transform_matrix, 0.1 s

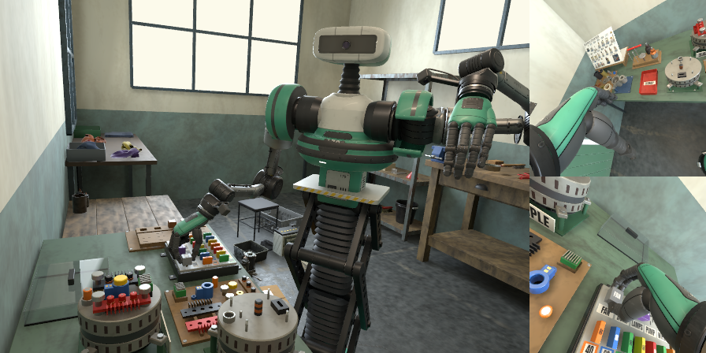R 389 -323 64, 3 1 -100, 77 -64 2, 22, tips 15 28 124, 25 64 125, 8 65 125, -10 43 56, -22 42 51. L 378 331 440, 0 0 -100, -100 0 0, 96, tips 15 12 123, 21 -106 124, 4 -106 125, -13 -107 122, -28 -104 102. Base. Camera 1162 345 554, -86 -46 -22, -49 87 6
right matrix: 0.637 0.770 0.032 0.389 0.770 -0.638 0.012 -0.323 0.030 0.017 -0.999 0.064; gripper: 0.022; thumb: 0.015 0.028 0.124; index: 0.025 0.064 0.125; middle: 0.008 0.065 0.125; ring: -0.010 0.043 0.056; little: -0.022 0.042 0.051
left matrix: 0.001 -1.000 0.003 0.378 -1.000 -0.001 -0.001 0.331 0.001 -0.003 -1.000 0.440; gripper: 0.096; thumb: 0.015 0.012 0.123; index: 0.021 -0.106 0.124; middle: 0.004 -0.106 0.125; ring: -0.013 -0.107 0.122; little: -0.028 -0.104 0.102
base: 0.000 0.000 0.000

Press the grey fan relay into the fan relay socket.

right matrix: 0.637 0.770 0.029 0.389 0.770 -0.638 0.013 -0.322 0.028 0.014 -1.000 0.056; gripper: 0.006; thumb: 0.026 0.083 0.088; index: 0.019 0.035 0.111; middle: 0.005 0.037 0.109; little: -0.021 0.042 0.051
left matrix: 0.001 -1.000 0.002 0.379 -1.000 -0.001 0.000 0.330 0.000 -0.002 -1.000 0.439
